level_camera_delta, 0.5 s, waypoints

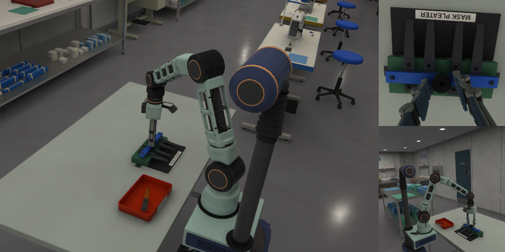R -56 896 1372, 1 100 1, -2 1 -100, 40. Base. Camera 1828, 6 51 86, 99 -12 0

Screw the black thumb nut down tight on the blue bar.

R500500500499402499460 B500500500
